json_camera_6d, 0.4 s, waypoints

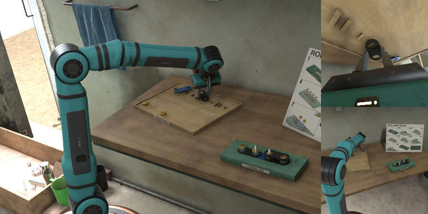R 183 -57 2012, -6 57 82, -97 17 -19, 35. Camera 1809, -14 -87 -46
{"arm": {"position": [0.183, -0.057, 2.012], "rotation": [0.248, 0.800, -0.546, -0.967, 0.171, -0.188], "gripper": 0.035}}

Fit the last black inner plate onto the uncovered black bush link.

{"arm": {"position": [0.189, -0.067, 1.950], "rotation": [0.016, 0.827, -0.562, -0.997, 0.056, 0.054], "gripper": 0.025}}
